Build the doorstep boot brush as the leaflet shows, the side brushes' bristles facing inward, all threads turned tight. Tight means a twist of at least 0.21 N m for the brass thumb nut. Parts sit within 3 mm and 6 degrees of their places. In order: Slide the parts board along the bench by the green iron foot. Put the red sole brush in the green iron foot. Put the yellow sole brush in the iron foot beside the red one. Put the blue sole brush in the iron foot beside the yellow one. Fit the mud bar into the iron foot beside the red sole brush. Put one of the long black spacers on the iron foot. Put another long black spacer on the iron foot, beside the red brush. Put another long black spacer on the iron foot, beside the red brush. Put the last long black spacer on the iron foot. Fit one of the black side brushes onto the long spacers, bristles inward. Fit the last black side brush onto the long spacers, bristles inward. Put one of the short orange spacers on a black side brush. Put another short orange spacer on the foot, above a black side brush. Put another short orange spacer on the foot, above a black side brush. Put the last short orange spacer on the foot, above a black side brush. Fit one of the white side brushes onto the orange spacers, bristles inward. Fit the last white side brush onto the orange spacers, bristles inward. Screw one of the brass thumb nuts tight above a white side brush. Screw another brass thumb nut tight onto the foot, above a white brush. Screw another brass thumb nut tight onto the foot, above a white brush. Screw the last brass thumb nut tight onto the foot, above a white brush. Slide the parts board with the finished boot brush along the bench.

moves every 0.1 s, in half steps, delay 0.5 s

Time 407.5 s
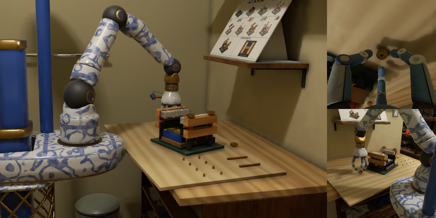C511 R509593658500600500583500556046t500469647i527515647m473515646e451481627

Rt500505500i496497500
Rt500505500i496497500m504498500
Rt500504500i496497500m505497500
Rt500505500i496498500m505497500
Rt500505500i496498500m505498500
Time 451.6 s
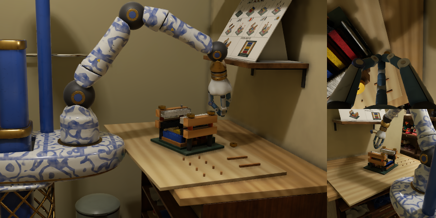C511 R558569614517594529590497457000t500493647i507504647m494504647e472481592

R528544481500520498500
R524544483500518498500
R518542488500512498500
R509538493502506498500
R502522498
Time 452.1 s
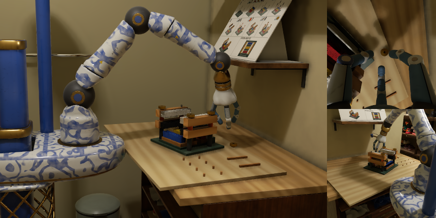C511 R565580610521594527583497444044t500470647i526515647m474515647e479486592

R500506500
hold
hold
R500510502500500502500
R497520506500500504500
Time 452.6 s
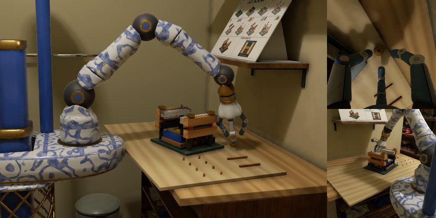C511 R570591606525593525576498435046t500469647i527515647m473515647e484490591

R499522508493500509500
R499516508484500512500
R503512510480502514500
R505508513478502512500t500503500i498499500m503499500
R507510513478500512500t500503499i496498499m504498499
R507512513481500510500t500506498i492495497m508495497
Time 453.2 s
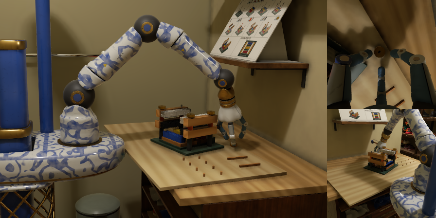C511 R569594607523594525576499435046t500469647i527515647m473515647e486492593

R503510508487502505500t500501500i498499500m501499500
Rt500504499i496498499m504498499
R500498500500500500500t500502501i499500501m501500501
Rt500503501i498499501m502499501
R500500500t500502501i498499501m502499501
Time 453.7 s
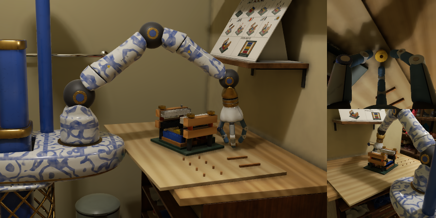C511 R570597610513599508576495435040t500471646i524514646m476514646e489499603

Rt500504501i497498501m503498501
Rt500505500i496498500m504498500
Rt500505500i496497500m504497500
Rt500502499i498498499m502499499
Rt500505497i493496496m507496496
